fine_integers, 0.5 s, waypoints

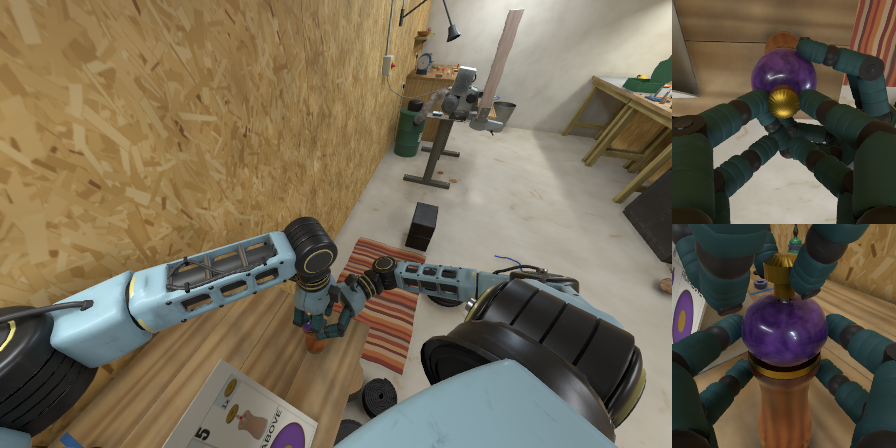R 337 -145 129, 7 99 -14, 100 -7 0, 49, tips 19 -32 131, 19 33 131, -19 30 131, -19 -30 131. L 322 -150 189, 0 0 -100, 53 -85 0, 17, tips 19 16 131, 19 -17 131, -19 -12 130, -19 11 130. Base. Camera 119 -51 662, 59 -43 -68, -59 -81 0
33668,-14540,12931,-13619,-12733,-11890,4871,1863,-3183,13082,1857,3309,13087,-1857,2964,13078,-1857,-2975,13077,32218,-14959,18945,30200,8625,-63,1706,1905,1630,13133,1857,-1696,13102,-1857,-1174,12964,-1857,1150,12976,0,0,0

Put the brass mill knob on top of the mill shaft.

33717,-14599,12950,-13701,-12760,-11841,3330,1863,-2360,12916,1857,2105,12886,-1857,2250,12972,-1857,-1892,12790,32746,-15501,18890,28063,14126,-55,2824,1910,2170,13089,1857,-2193,13100,-1857,-1566,12885,-1857,1590,12895,8,1,-2
